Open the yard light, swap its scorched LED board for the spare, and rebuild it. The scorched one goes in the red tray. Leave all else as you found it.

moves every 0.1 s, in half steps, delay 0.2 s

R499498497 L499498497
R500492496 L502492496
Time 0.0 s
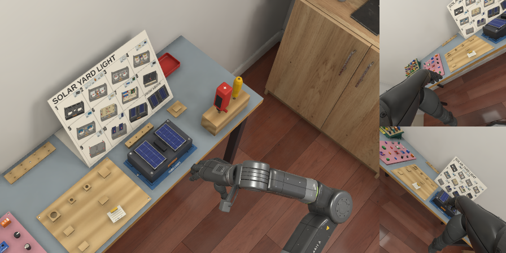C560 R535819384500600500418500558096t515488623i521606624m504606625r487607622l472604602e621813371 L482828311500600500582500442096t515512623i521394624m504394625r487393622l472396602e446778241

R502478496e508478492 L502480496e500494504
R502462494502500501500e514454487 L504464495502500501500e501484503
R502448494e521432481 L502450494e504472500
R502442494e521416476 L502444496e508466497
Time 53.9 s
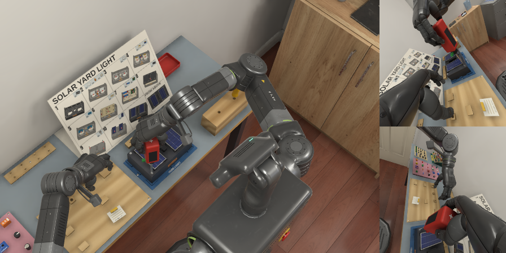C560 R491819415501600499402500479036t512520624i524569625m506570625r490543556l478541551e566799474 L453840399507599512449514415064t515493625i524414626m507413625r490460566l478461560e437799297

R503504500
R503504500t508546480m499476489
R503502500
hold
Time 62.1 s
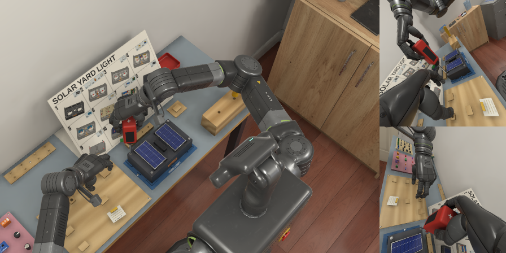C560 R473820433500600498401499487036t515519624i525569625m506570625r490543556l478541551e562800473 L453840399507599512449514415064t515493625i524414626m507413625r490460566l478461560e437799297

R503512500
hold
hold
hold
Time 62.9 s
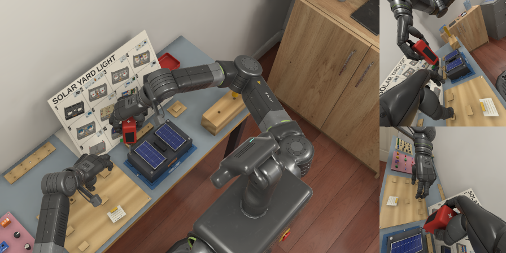C560 R473820433499600498401499487036t516519624i525569625m507570625r490543556l478541551e562800473 L453840399507599512449514415064t515493625i524414626m507413625r490460566l478461560e437799297

hold
hold
Rt507547479i496476491
hold
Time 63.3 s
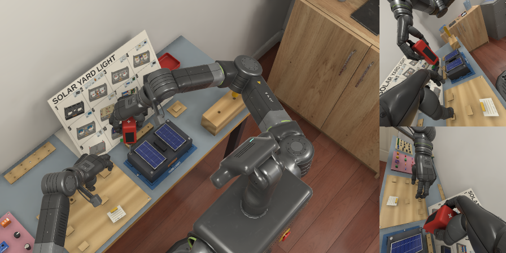C560 R473820433499600498401499487036t516519624i525569625m507570625r490543556l478541551e562800473 L453840398507599512449514415064t515493625i524414626m507413625r490460566l478461560e437799297

hold
hold
hold
hold
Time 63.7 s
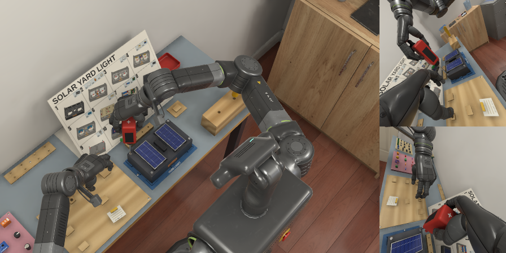C560 R473821433499600498401499487035t519519624i523570625m507569624r490543556l478541551e562800473 L453840398507599512449514415064t515493625i524414626m507413625r490460566l478461560e437799297

hold
R504490501 L504498507507498496500
R504470501 L507496515514498491500
R510456504500490500500t502547480i497475491 L510496524522498488500
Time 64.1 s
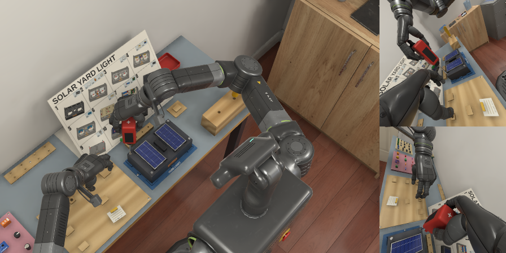C560 R473820433499600498401499487035t519519624i523570625m507569624r490543556l478541551e562800473 L453840399507599512449514415064t515493625i524414626m507413625r490460566l478461560e437799297

R520456508500478500500 L512494528528498485500
R529472514500470500500 L516494529529498484500
R530484515499466501500 L515494531531498482500
R529492516499464499500 L515496534532498484500
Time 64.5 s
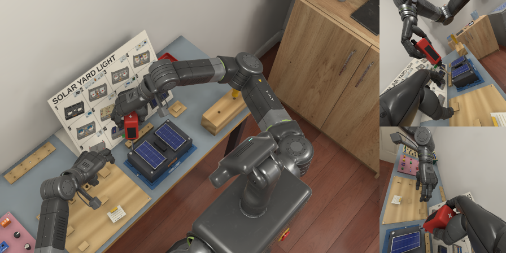C560 R476814434500600498403500477035t519519624i522570625m506569624r490543556l478541551e562797473 L455839404516594529453533418064t515493625i524414626m507413625r490460566l478461560e438803296

R529494516499464499500 L515496534532498484500
R527494515499466499500 L515496534531498482500
R526494514499470499500 L515498531531496482500e513552510
R521494509500476500500 L515498531529496484500
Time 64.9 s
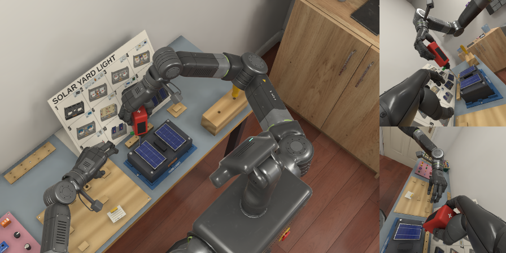C560 R481813437501600498412500453035t519519624i522570625m506569624r490543556l478541551e566799475 L458838412527583549459556428064t515493625i524414626m507413625r490460566l478461560e440812296

R516494507500484500500t501547479 L518498531528498485500
R509494503500492500500 L526498531521498490500
Re500494500 L535498530513498493500
L536496529506500497500
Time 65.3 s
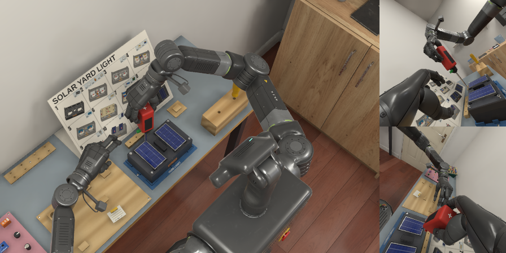C560 R485812439502600498420500440035t518519624i522570625m506569625r490543556l478541551e567800475 L462837419535568565468574440064t515493625i524414626m507413625r490460566l478461560e443823298

L534498525
L523498514
hold
hold
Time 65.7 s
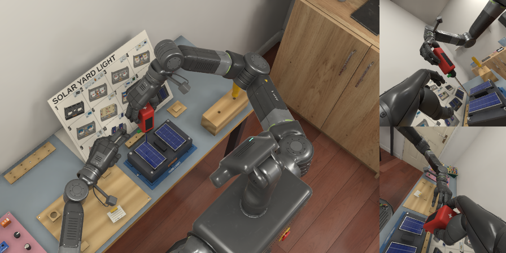C560 R485812439502600498420500439036t517520624i522570625m506569625r490543556l478541551e568799475 L468837425536564567470576443064t515493625i524414626m507413625r490460566l478461560e444828303

hold
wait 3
L513498504
L524498509
L527498512
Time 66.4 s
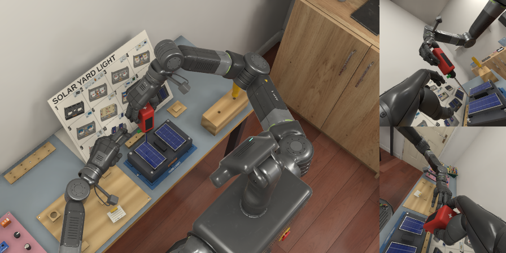C560 R485812439502600498420500440036t517520624i522570625m506569625r490543556l478541551e568799475 L469837425536565567470576443064t515493625i524414626m507413625r490460566l478461560e444828304

L521496512
L519496509
L517498508
L514498505i501497500e496494510
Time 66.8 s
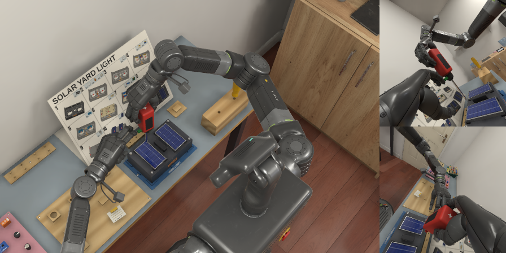C560 R485812439502600498420501440036t516519624i522570625m506569625r490543556l478541551e568799475 L473837428536565567470576443063t515493625i523416626m507413625r490460566l478461560e444828306

L511498505i501497500
hold
L501498499
L481498485i500497500
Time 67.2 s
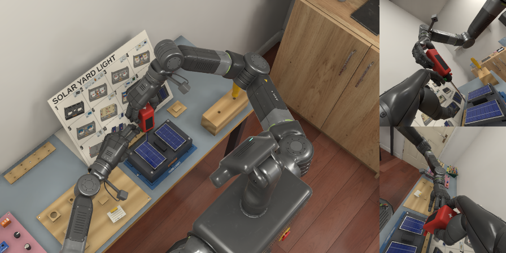C560 R485812439502600498420501440036t516520624i522570625m506570625r490543556l478541551e568799475 L475837429536565567470576443063t515493625i523416626m507413625r490460566l478461560e443827307

R504496498 L461498468499500501500i500496500
R517496508500508500500 L450500454492500506500i500499500
R533496518500518500500 L449498449482502510500
R550496529500530500500 L464498451472502515500i500501500e475424468
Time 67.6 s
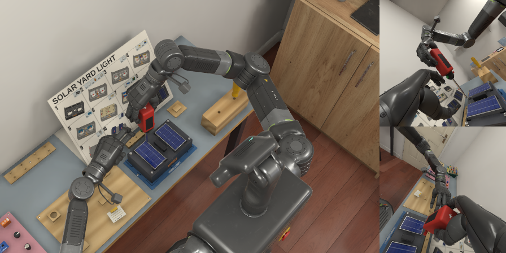C560 R485812439502600498420501440036t516520624i522570625m506570625r490543556l478541551e568799475 L471837426536565567470576443064t515493625i524413626m507413625r490460566l478461560e444828304

R563496535500536500500 L476498455466502518500
R567496540500538500500 L481498459465502519500
R567496540500538500500 L479500458464504521500
R567494540500538500500 L478500457464504521500
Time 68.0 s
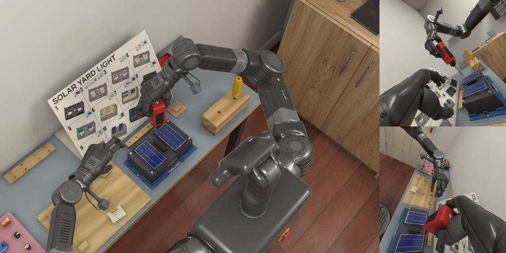C560 R496812446502600498409501459036t516520624i522570625m506570625r490543556l478541551e580799478 L462838415528581552461559429064t515493625i524413626m507413625r490460566l478461560e440814298

R566496538500538500500 L479500458465502519500
R566496538501538499500e585486495 L481502459466502518500
R566496538501538499500e583484491 L482502461469504518500
R564494537501538499500e579484487 L485500469475502515500
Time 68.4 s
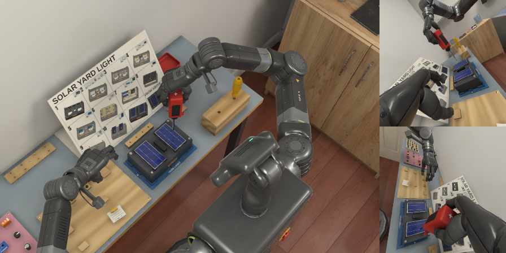C560 R510812454500600498401500486036t516520624i522570625m506570625r490543556l478541551e598799479 L457839405516594529453533418064t515493625i524413626m507413625r490460566l478461560e438803296

R564494537500540500500 L491500478482502510500
R566494538500538500500t504546480m499476489 L497498489489502506500
R566498538499538499500
R566496538501538499500
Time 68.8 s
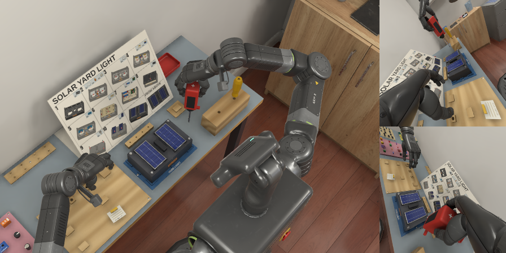C560 R523812462500600498401500515036t516520624i522570625m506570625r490543556l478541551e615796476 L453840399508599513449515415064t515493625i524413626m507413625r490460566l478461560e437797296

R564494537501540499500 L500498497
R564494537501538499500
R564496537500538500500
R559502534500536500500
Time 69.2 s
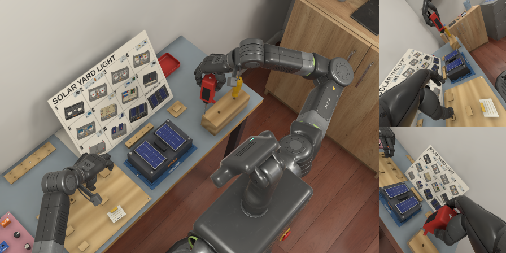C560 R537812471500600498409500542036t516520624i522570625m507570625r490543556l478541551e631793470 L453840399507599511449513415064t515493625i524413626m507413625r490460566l478461560e437797297

R550508529501530499500
R533520518501518499500
R514530508500510500500
R504522501
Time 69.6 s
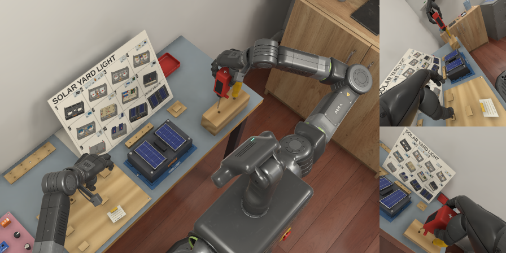C560 R549813478499600499422500562036t516520624i522570625m507570625r490543556l478541551e643789462 L454840399507599511449513415064t515493625i524413626m507413625r490460566l478461560e437797297

hold
R499498499
hold
hold
hold
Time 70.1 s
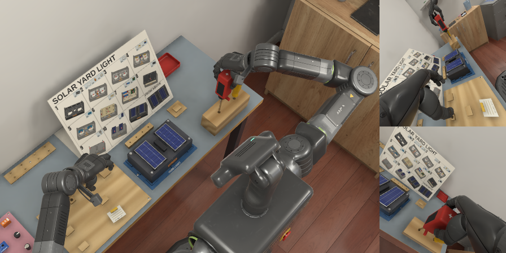C560 R550818478499600498423500564036t516520624i522570625m507570625r490543556l478541551e646788459 L454840399507599511449513415064t515493625i524413626m507413625r490460566l478461560e437797297

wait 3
R497496497 L497498500
hold
Rt505547480i499476492m498476488
L500500497
hold
hold
